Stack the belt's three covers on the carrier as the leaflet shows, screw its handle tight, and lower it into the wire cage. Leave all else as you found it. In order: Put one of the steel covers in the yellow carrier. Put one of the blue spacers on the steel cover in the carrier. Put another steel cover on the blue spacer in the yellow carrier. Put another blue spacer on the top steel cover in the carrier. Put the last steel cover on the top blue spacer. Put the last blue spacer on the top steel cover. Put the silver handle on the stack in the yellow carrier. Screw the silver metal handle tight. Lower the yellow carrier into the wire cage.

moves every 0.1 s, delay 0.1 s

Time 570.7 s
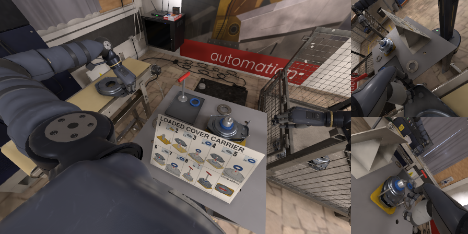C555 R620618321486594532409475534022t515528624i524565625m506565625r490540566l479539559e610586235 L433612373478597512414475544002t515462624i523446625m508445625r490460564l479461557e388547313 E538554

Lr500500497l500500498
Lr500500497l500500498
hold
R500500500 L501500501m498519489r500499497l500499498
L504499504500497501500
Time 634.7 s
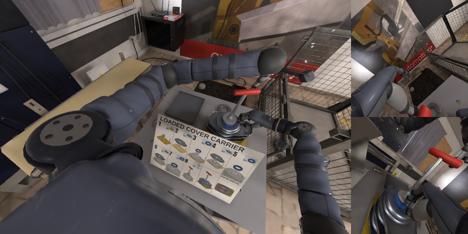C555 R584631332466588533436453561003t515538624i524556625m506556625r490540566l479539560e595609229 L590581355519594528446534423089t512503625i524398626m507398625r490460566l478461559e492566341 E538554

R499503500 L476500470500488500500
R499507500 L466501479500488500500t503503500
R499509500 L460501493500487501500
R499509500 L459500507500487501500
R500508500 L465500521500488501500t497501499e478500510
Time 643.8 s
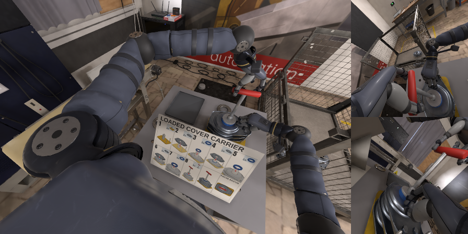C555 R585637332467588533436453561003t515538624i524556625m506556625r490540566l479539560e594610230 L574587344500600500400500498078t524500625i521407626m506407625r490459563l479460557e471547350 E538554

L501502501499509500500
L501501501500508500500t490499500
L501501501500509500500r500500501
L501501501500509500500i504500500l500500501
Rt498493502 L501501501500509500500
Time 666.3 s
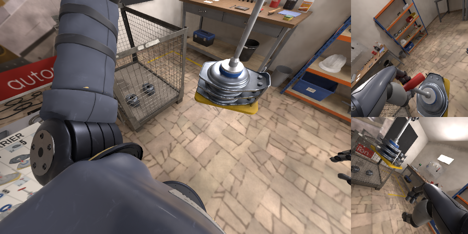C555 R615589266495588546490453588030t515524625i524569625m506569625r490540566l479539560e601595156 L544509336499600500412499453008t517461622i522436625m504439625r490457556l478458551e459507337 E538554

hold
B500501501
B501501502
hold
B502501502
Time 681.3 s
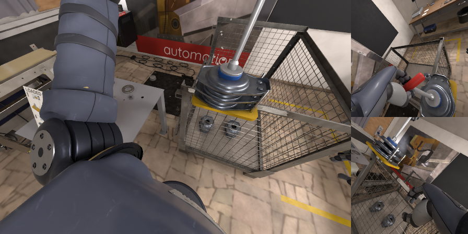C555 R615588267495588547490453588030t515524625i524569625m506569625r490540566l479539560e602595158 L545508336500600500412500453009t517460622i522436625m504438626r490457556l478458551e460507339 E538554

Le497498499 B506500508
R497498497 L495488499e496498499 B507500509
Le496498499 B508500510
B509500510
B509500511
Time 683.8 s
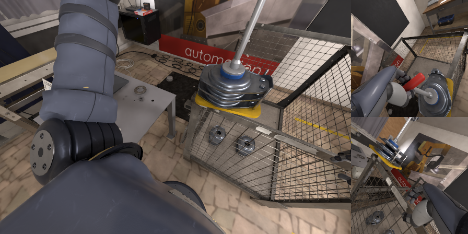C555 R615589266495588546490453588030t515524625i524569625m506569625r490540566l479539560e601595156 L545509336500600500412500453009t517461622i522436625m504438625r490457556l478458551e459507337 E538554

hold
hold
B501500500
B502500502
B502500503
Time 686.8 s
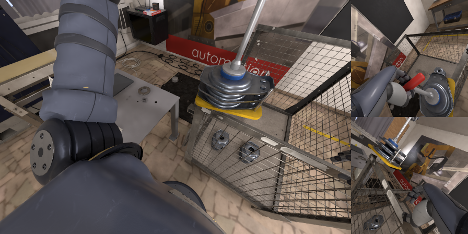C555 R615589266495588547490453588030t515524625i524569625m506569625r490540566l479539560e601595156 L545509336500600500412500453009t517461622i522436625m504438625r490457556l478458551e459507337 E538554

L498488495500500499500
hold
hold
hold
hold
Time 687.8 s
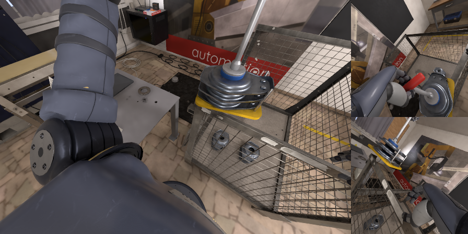C555 R615589266495588547490453588030t515524625i524569625m506569625r490540566l479539560e601595156 L545509336500600499412499453009t517461622i522436625m504438625r490457556l478458551e459507337 E538554

hold
hold
hold
hold
hold
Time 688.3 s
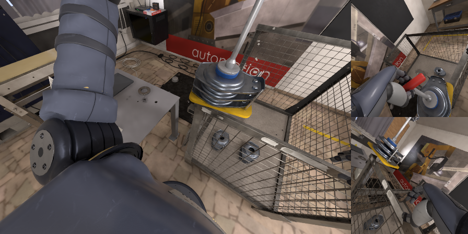C555 R615589266495588546490453588030t515524625i524569625m506569625r490540566l479539560e601595156 L544509336500600499412499453009t517461622i522436625m504438625r490457556l478458551e459507337 E538554

hold
hold
hold
hold
hold
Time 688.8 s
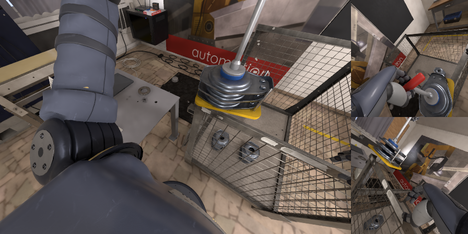C555 R615589266495588547490453588030t515524625i524569625m506569625r490540566l479539560e601595156 L545509336500600499412499453009t517461622i522436625m504438625r490457556l478458551e459507337 E538554

hold
hold
hold
hold
hold
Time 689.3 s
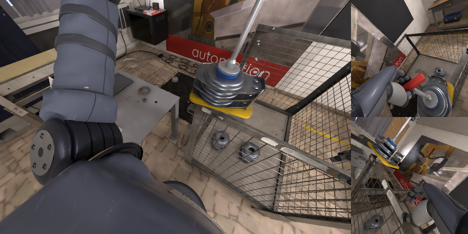C555 R615589266495588546490453588030t515524625i524569625m506569625r490540566l479539560e601595156 L544509336500600499412499453009t517461622i522436625m504438625r490457556l478458551e459507337 E538554

hold
hold
hold
hold
hold
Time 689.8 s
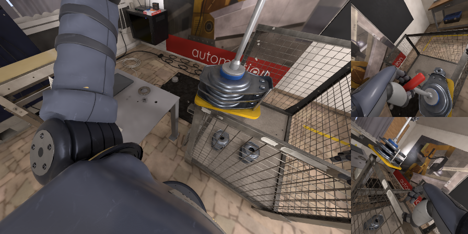C555 R615589266495588547490453588030t515524625i524569625m506569625r490540566l479539560e601595156 L545509336500600499412499453009t517461622i522436625m504438625r490457556l478458551e459507337 E538554

hold
hold
hold
hold
hold
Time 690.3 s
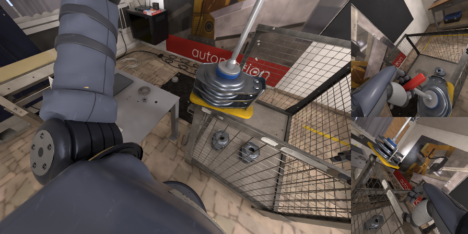C555 R615589266495588546490453588030t515524625i524569625m506569625r490540566l479539560e601595156 L544509336500600499412499453009t517461622i522436625m504438625r490457556l478458551e459507337 E538554

hold
hold
hold
hold
hold
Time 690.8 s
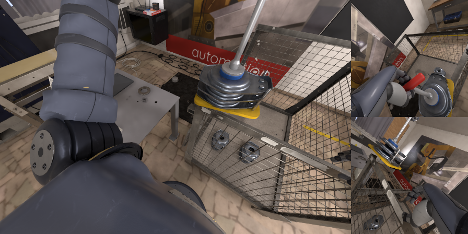C555 R615589266495588547490453588030t515524625i524569625m506569625r490540566l479539560e601595156 L545509336500600499412499453009t517461622i522436625m504438625r490457556l478458551e459507337 E538554

hold
hold
hold
hold
hold
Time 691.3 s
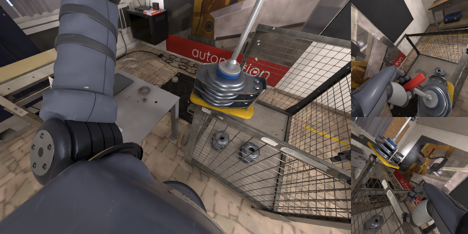C555 R615589266495588547490453588030t515524625i524569625m506569625r490540566l479539560e601595156 L545509336500600499412499453009t517461622i522436625m504438625r490457556l478458551e459507337 E538554

hold
hold
hold
hold
hold
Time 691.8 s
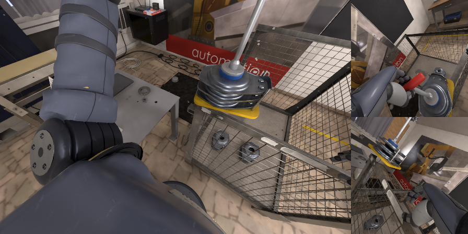C555 R615589266495588547490453588030t515524625i524569625m506569625r490540566l479539560e601595156 L545509336500600499412499453009t517461622i522436625m504438625r490457556l478458551e459507337 E538554

hold
hold
hold
hold
hold
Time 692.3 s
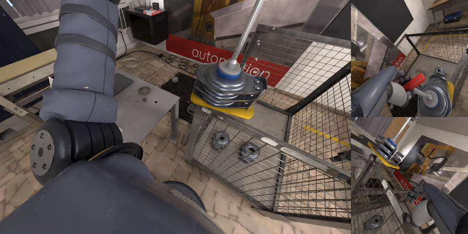C555 R615589266495588547490453588030t515524625i524569625m506569625r490540566l479539560e601595156 L545509336500600499412499453009t517461622i522436625m504438625r490457556l478458551e459507337 E538554

hold
hold
hold
hold
hold
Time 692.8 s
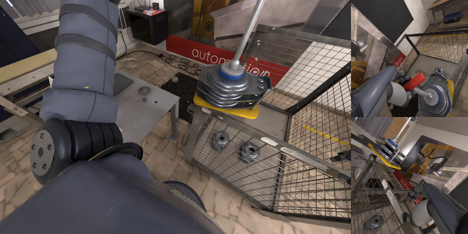C555 R615589266495588547490453588030t515524625i524569625m506569625r490540566l479539560e601595156 L545509336500600499412499453009t517461622i522436625m504438625r490457556l478458551e459507337 E538554

hold
hold
hold
hold
B501500495
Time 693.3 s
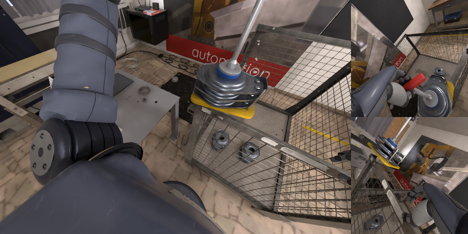C555 R615589266495588547490453588030t515524625i524569625m506569625r490540566l479539560e601595156 L545509336500600499412499453009t517461622i522436625m504438625r490457556l478458551e459507337 E538554

B504500487
B507500477
R500499497 L500488496 B509500469
L501488496 B511500460
R500499496 B514499452
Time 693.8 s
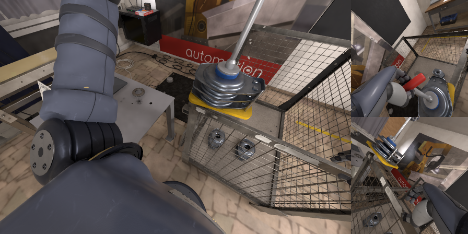C555 R615588266495588546490453588030t515524625i524569625m506569625r490540566l479539560e601595156 L545509336500600499412499453009t517461622i522436625m504438625r490457556l478458551e459507337 E538554

B516499444
L501488495 B518499439
L501488495502501499500 B520499434
B522499428
R499499496 B522498423
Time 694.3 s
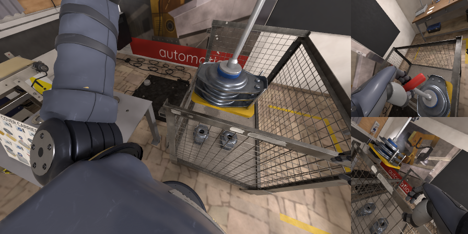C555 R615588266495588546490453588030t515524625i524569625m506569625r490540566l479539560e601595156 L545509336500600500412500453009t517461622i522436625m504438625r490457556l478458551e460507337 E538554

B523498420
B524498419
L498487494 B524498419
B524498419
B524498420
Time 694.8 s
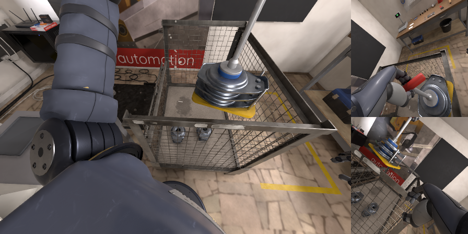C555 R615589266495588547490453588030t515524625i524569625m506569625r490540566l479539560e600596153 L545509336500600500412500453009t517461622i522436625m504438625r490457556l478458551e464507339 E538554

B523498422
B522498425
B521498429
B520499434
B518499441
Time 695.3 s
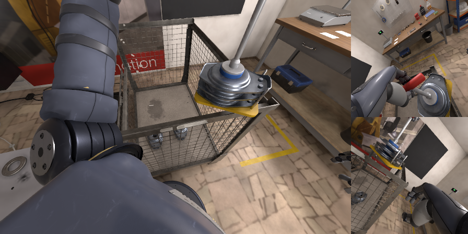C555 R615589266495588547490453588030t515524625i524569625m506569625r490540566l479539560e601596156 L545509336500600500412500453009t517461622i522436625m504438625r490457556l478458551e459507337 E538554

B516499447
L495487495 B513499453
R497498497 B511499462
R497498498 B508499471
B506499480
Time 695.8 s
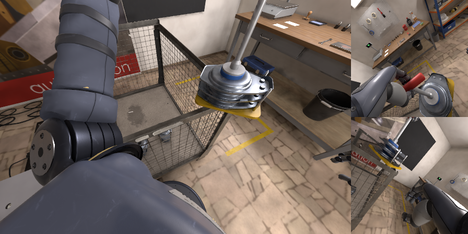C555 R615589266494588547490453588030t515524625i524569625m506569625r490540566l479539560e600596156 L545509336499600500412500453009t517461622i522436625m504438625r490457556l478458551e459507337 E538554

L496488497 B503499488
R498498498 L495488497501499499500
hold
hold
R498498497
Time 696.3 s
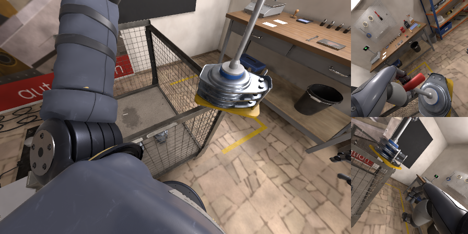C555 R615589266494588547490453588030t515524625i524569625m506569625r490540566l479539560e601595156 L545509336499600500412499453009t517461622i522436625m504438625r490457556l478458551e459507337 E538554

hold
L499487495
hold
hold
hold
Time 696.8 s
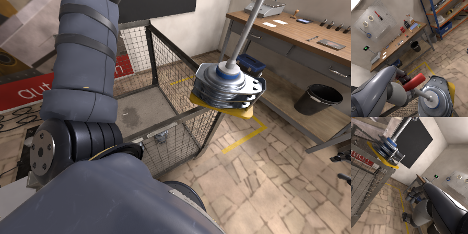C555 R615589266495588547490453588030t515524625i524569625m506569625r490540566l479539560e601595156 L545509336499600500412499453009t517461622i522436625m504438625r490457556l478458551e459507337 E538554

hold
L498489496 B500500500
hold
hold
hold
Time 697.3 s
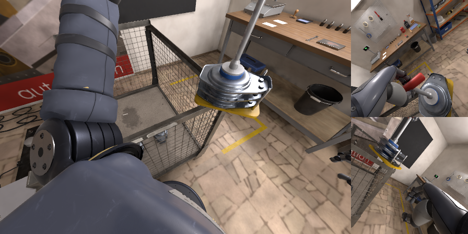C555 R615589266495588546490453588030t515524625i524569625m506569625r490540566l479539560e601595156 L545509336499600500412500453009t517461622i522436625m504438625r490457556l478458551e459507337 E538554

hold
L498487496
hold
hold
hold
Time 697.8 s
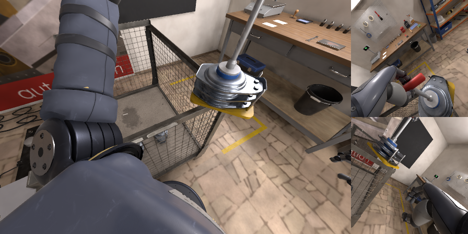C555 R615589266495588547490453588030t515524625i524569625m506569625r490540566l479539560e601595156 L545509336499600500412499453009t517461622i522436625m504438625r490457556l478458551e459507337 E538554

hold
hold
hold
hold
hold
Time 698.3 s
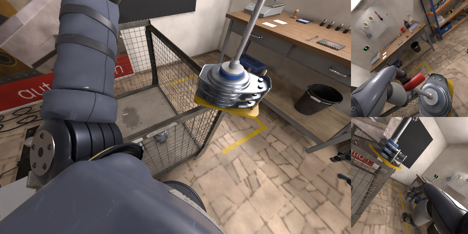C555 R615589266495588547490453588030t515524625i524569625m506569625r490540566l479539560e601595156 L545509336499600500412500453009t517461622i522436625m504438625r490457556l478458551e459507337 E538554

hold
hold
hold
hold
hold
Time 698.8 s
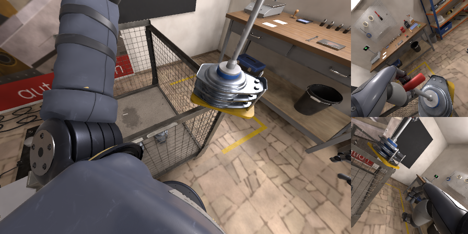C555 R615589266495588547490453588030t515524625i524569625m506569625r490540566l479539560e601595156 L545509336499600500412499453009t517461622i522436625m504438625r490457556l478458551e459507337 E538554

hold
hold
hold
hold
hold
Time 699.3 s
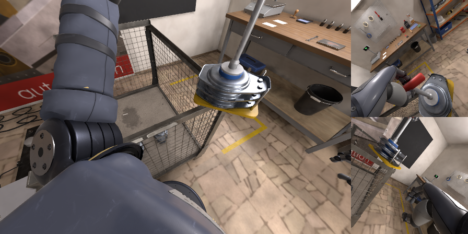C555 R615589266495588547490453588030t515524625i524569625m506569625r490540566l479539560e601595156 L545509336499600500412500453009t517461622i522436625m504438625r490457556l478458551e459507337 E538554

hold
hold
hold
hold
hold
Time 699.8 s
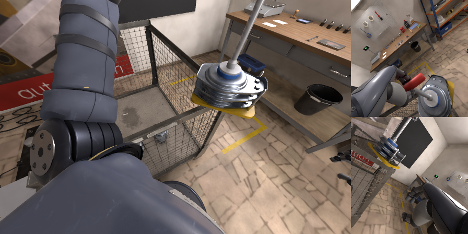C555 R615589266495588547490453588030t515524625i524569625m506569625r490540566l479539560e601595156 L545509336499600500412499453009t517461622i522436625m504438625r490457556l478458551e459507337 E538554

hold
hold
hold
hold
hold
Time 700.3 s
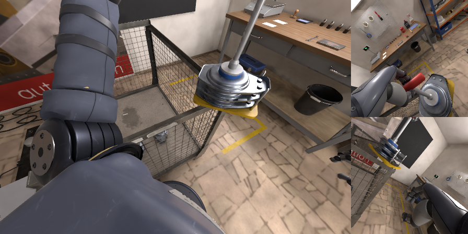C555 R615589266495588547490453588030t515524625i524569625m506569625r490540566l479539560e601595156 L545509336499600500412500453009t517461622i522436625m504438625r490457556l478458551e459507337 E538554

hold
hold
hold
hold
hold
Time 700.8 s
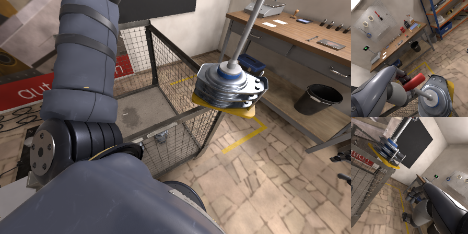C555 R615589266495588547490453588030t515524625i524569625m506569625r490540566l479539560e601595156 L545509336499600500412499453009t517461622i522436625m504438625r490457556l478458551e459507337 E538554

hold
hold
hold
L489488501501498499500
L481488506501497499500
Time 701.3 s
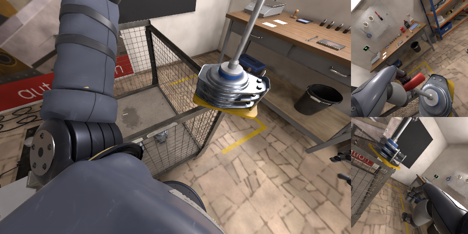C555 R615589266495588547490453588030t515524625i524569625m506569625r490540566l479539560e601595156 L545509336499600500412500453009t517461622i522436625m504438625r490457556l478458551e459507337 E538554

L477487510500496498500
L475487512500495498500
L472488514501495499500
L468488516501494500500
L464488519501493499500e474506499
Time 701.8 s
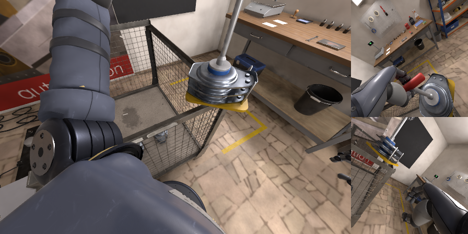C555 R615589266495588547490453588030t515524625i524569625m506569625r490540566l479539560e601595156 L535509343500600499416500446009t517461622i522436625m504438625r490457556l478458551e451510339 E538554

L460487521501492499500e472507498
L458487522501492500500e472508497
L458487523501491500500e474507496
L459489522501491500500e474508495
L461491521501492499500e476508495
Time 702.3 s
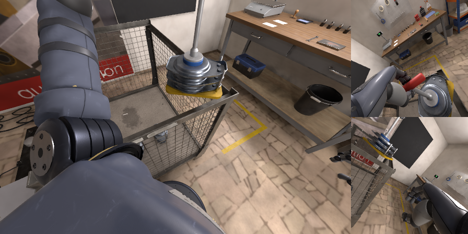C555 R615589266495588546490453588030t515524625i524569625m506569625r490540566l479539560e601595156 L513509358500600499425500434009t517461622i522436625m504438625r490457556l478458551e437515339 E538554

L464495520501492500500e479510496
L468499518501492500500e480512496
L473505515502492500500e480513496
L477509512502493500500e480515496
L482514509501493500500e482518497
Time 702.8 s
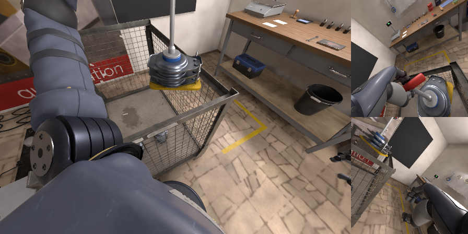C555 R615588266495588546490453588030t515524625i524569625m506569625r490540566l479539560e602595156 L495515371501600500436500423009t517461622i522436625m504438625r490457556l478458551e424522337 E538554

L486519507501493500500e482518496
L491525505501494500500e481519495
L494529503501494499500e482520495
L497533500501494499500e482520494
L499535499501494499500e483518493
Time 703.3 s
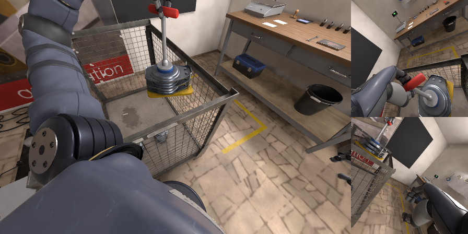C555 R615588266495588546490453588030t515524625i524569625m506569625r490540566l479539560e602595156 L488533377500600500446500416009t517461622i522436625m504438625r490457556l478458551e414533335 E538554

L500536499501495500500e485516493
L501537499501495500500e489512494
L502538499501495499500
L501538499502494499500
L501538499502494499500
